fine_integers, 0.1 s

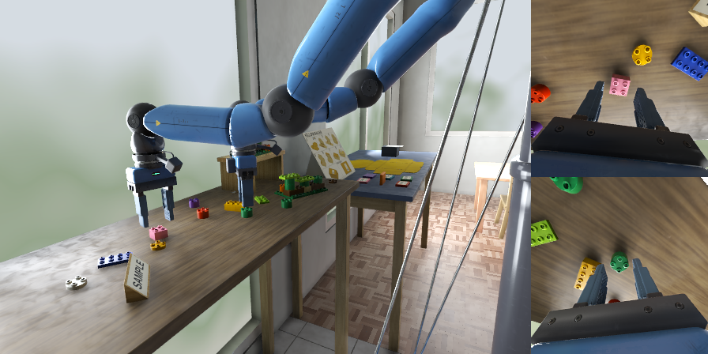R 494 183 958, 0 0 -100, -80 60 0, 43. L 567 408 958, 0 0 -100, 14 99 0, 50. Base. Camera -88 787 1198, 63 -75 -21, -77 -64 -4
49446,18269,95787,-14070,28067,20,4264,56668,40815,95796,-2280,-31308,59,4970,0,0,0

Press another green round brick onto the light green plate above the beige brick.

49456,18240,95782,-14069,28067,23,4264,56708,40742,95845,-2318,-31311,30,4970,-9,4,0
